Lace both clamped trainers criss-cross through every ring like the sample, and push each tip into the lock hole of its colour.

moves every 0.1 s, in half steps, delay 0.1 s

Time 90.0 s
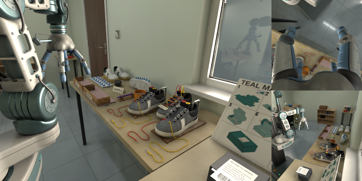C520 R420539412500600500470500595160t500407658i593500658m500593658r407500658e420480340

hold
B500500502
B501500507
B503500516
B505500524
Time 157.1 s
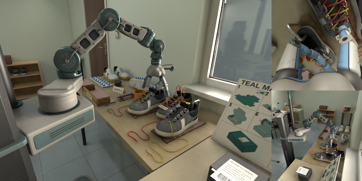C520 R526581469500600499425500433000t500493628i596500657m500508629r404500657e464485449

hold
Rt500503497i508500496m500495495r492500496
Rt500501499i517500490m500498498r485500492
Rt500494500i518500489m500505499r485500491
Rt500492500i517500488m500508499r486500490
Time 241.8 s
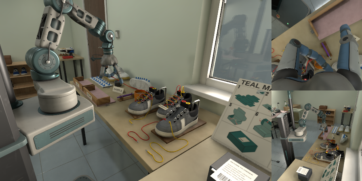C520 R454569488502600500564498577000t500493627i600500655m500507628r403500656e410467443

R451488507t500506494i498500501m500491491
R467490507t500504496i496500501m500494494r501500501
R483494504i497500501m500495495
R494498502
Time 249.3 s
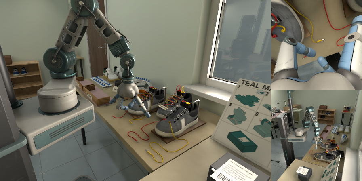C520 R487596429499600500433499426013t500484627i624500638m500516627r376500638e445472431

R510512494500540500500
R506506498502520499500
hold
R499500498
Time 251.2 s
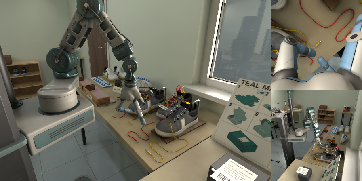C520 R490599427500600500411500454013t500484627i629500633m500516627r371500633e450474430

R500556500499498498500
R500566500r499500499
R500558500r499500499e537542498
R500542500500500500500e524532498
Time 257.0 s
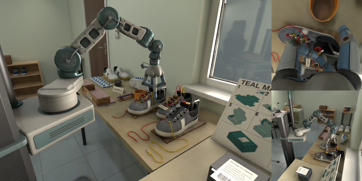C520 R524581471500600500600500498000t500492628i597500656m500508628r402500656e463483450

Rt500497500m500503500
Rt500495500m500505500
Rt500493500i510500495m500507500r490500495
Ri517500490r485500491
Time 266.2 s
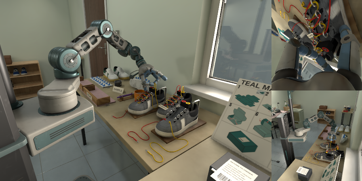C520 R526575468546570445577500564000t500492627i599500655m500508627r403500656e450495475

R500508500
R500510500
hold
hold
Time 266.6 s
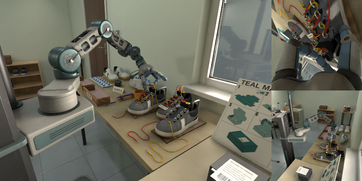C520 R526576468546570445577500564000t500492627i598500655m500508627r403500656e450495476

hold
hold
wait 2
R502504499502480506500t500505495i499500500m500491492
R502504499509462511500t500501500i501500500m500500499
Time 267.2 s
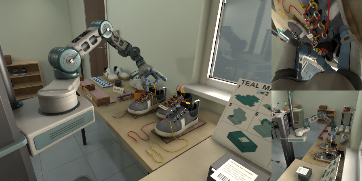C520 R526576468546570445577500564000t500492627i598500655m500508627r403500656e450495476

R499504498515456518500t500498501i501500500m500502500e469446438
R498500501519458526500t500495501i500500501m500505500
R500496500524472532500t500493500i507500496m500506500r492500496
R503494497527488538500i515500491m500505500r485500492
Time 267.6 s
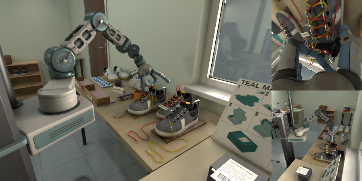C520 R526577468549580466555501583001t500490628i599500655m500510627r403500656e445484464

R504492499531498550500i518500488r485500491
R503490500533498558500i516500489r486500490
R503490497532498554500i511500492r486500490
R502492499526500543500i508500494r490500493
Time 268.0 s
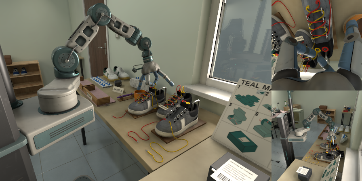C520 R526576469520597488551501586011t500485627i616500645m500515628r388500647e454479453

R500494500516500526500r493500495
R500498500r497500497
Ri501500499r498500498
Ri501500499
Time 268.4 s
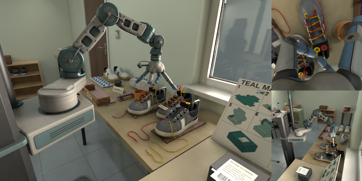C520 R525575469500600500550500587012t500485627i623500639m500515628r377500639e463480448

hold
hold
hold
Rt500505500m500495500
hold
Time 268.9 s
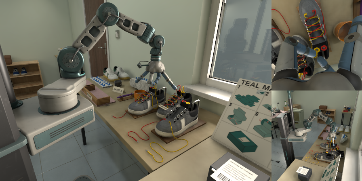C520 R525575469500600500550500587011t500485627i624500638m500515628r376500638e463480448

Rt500505500m500495500
Rt500505500m500495500
Rt500505500m500495500
Rt500505500m500495500
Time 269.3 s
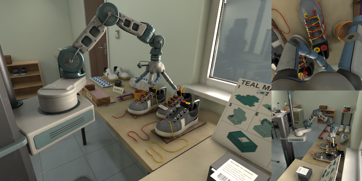C520 R525575469500600500550500587000t500491628i624500638m500509628r376500638e463480448

Rt500502498m500496496
Rt500503497i499500501m500495495r501500501
Ri498500502r502500502
R498502501m500495496
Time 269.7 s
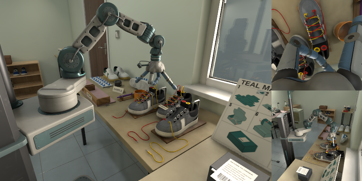C520 R525575469500600500550500586000t500492628i623500639m500509628r377500639e463480448

R497504503i498500502r502500502
R498506501
R499510498
R499514498
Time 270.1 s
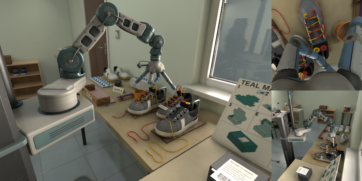C520 R525575469501600500550500587000t500492628i621500641m500509628r379500641e463480448

R498516501
R498518501
R498520501
R497522500500500503500
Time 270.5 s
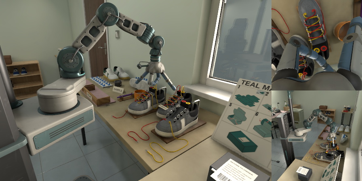C520 R525576469501600500550500586000t500492627i621500641m500509627r379500641e463480448

R500520500
R500522500
R500522500
R500524500
hold
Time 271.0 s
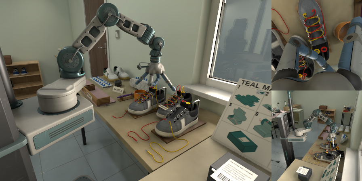C520 R525577469501600500550499587000t500492626i621500641m500509626r379500641e464480448

hold
R500520500
R500518500t500500501m500498500
R500514500t500495502i502500498m500503501r498500498
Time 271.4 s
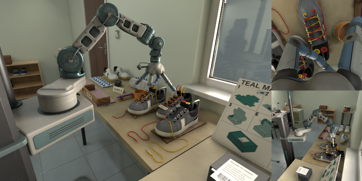C520 R525577469501600500550499587000t500492625i621500641m500509626r379500641e464480448

R500510500t500492502i503500497m500507502r497500497
R500502500t500492503m500508503
R500490500t500495501m500507502
R500480500m500503500
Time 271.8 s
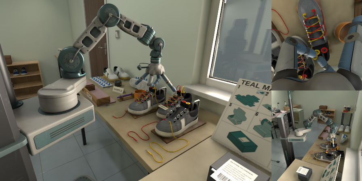C520 R525578469500600500550500586012t500484627i623500639m500515627r377500639e464481448

R500476500m500500499
R502470499m500499500
R500468500t500501500
R500476500
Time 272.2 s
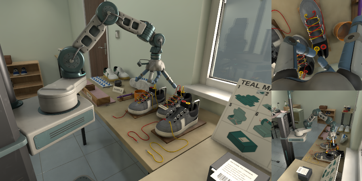C520 R525572469500600500550500586014t500483627i624500638m500517627r376500638e463479448

R500486500
R500494500
hold
hold
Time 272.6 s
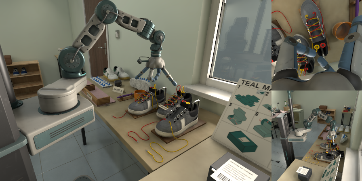C520 R525569469500600500550500586013t500484627i624500638m500516628r376500638e462477447

hold
hold
Ri502500498r498500498
hold
hold
Ri502500498r498500498
hold
hold
Ri502500498r498500498
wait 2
R486498493500502500500i502500498r498500498
R469494484500506500500
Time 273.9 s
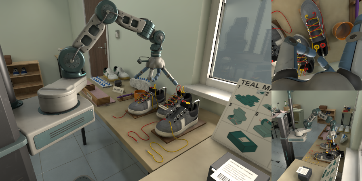C520 R525569469500600500550500586013t500484627i628500634m500516628r372500634e462477447

R440490472500510500500
R417488460500512500500i502500498r498500498
R400488453500514500500
R396494451498516501500
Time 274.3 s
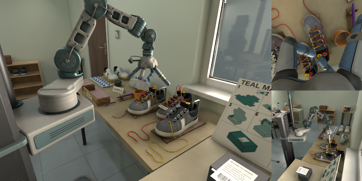C520 R513568464500600500556500583013t500484627i629500633m500516628r371500633e451472444

R400514453498516501500i501500499r499500499
R410536455498514501500i501500499r499500499e435488482
R420558460498512501500e456498485
R426574465498512501500e478506490
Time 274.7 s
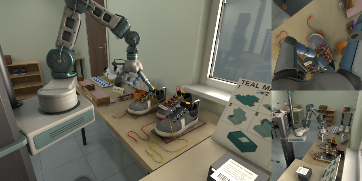C520 R490572453500600500565499576013t500484627i630500631m500516628r370500631e433466438

R430582467498512501500
R430580467498510501500
R435574469500510500500
R443566472500508500500
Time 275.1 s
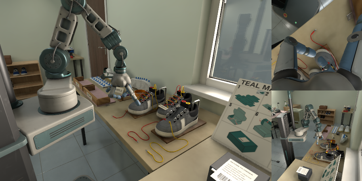C520 R475589445500600500572500570013t500484627i631500631m500516628r369500631e431468436

R458548481500506500500
R473530486e499512493
R486514493500502500500
hold
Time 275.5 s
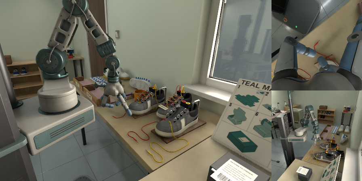C520 R467599441500600500574500567013t500484627i631500631m500516628r369500631e432470435

R501500502
hold
hold
hold
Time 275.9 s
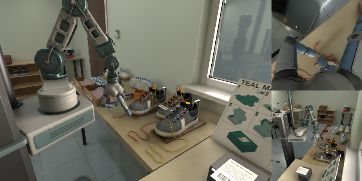C520 R467599441500600500575500567013t500484627i631500631m500516628r369500631e432471435

hold
R500516500500498500500
R499536498500496500500
R500556497498492501500
R500566497500492500500
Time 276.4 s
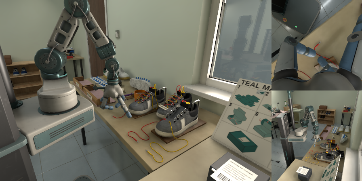C520 R467602441500600500574500568013t500484627i631500631m500516628r369500631e435473435

R499560498500494500500
R500542500
R500526500
R500516500
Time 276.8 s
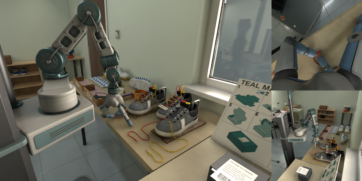C520 R466614441499600500570501571013t500484627i631500631m500516628r369500631e446480437

R499510498
R500510500500500500500
Rt500499501
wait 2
Rt500504501i492500509m500496501r508500509
hold
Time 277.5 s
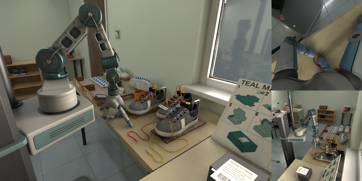C520 R467616441500600500570500571012t500485627i632500629m500516627r368500629e447481438

Rt500504501m500496501
Rt500505500m500495500
Rt500505500m500495500
Rt500505500m500495500
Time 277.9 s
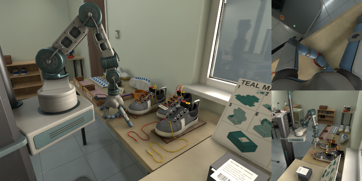C520 R467616441500600500570500571000t500491627i632500630m500510627r368500630e447481438

Rt500500499m500499499
Rt500500498m500498497
R499508498
R499502498t500503499m500497498
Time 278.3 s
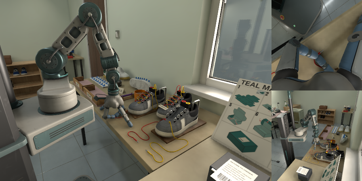C520 R467615441500600500570500571000t500492626i632500630m500508626r369500630e447481438

R500488500m500497498
R500470500t500503499m500496498
R501450502500506500500i493500507m500495496r507500507
R505434506500518500500t500503497i493500507r507500507
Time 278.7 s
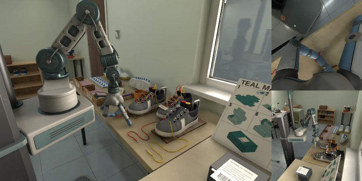C520 R467611441500600500571500571000t500493627i625500637m500509627r375500637e444479437

R512430514500540500500i493500506m500494495r507500506
R521438522500568500500t500504496i492500506m500494494r508500506e459474501
R529446531500592500500e471482506
R532450535501604502500i493500505m500493494r507500505e482488507
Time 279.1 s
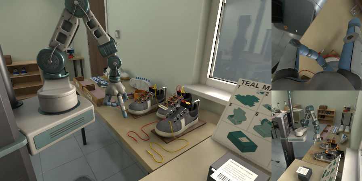C520 R470597445500600500592500539000t500493627i616500644m500509627r384500645e434471436

R535452536501608502500t500505496i493500505m500492493r507500505
R534452534500610500500t500505495i493500505r507500505
R532452535500610500500i493500505m500491492r507500505
R532454535500608500500i493500504r507500504
